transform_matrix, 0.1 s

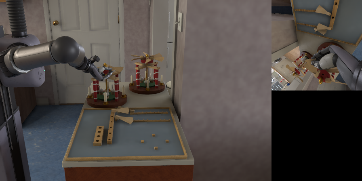R 425 90 213, 71 71 5, 10 -4 -99, 0, tips 12 33 104, 19 44 105, 4 43 106, -8 36 47. Base. Camera 512 -1209 598, 3 94 -35, 100 -3 -1
matrix: 0.700 0.104 0.707 0.425 -0.707 -0.038 0.706 0.090 0.101 -0.994 0.047 0.213; gripper: 0.000; thumb: 0.012 0.033 0.104; index: 0.019 0.044 0.105; middle: 0.004 0.043 0.106; ring: -0.008 0.036 0.047
base: 0.000 0.000 0.000

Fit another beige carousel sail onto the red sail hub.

matrix: 0.468 0.290 0.835 0.394 -0.874 0.007 0.487 0.116 0.135 -0.957 0.257 0.234; thumb: 0.011 0.050 0.097; index: 0.018 0.036 0.102; middle: 0.004 0.034 0.101
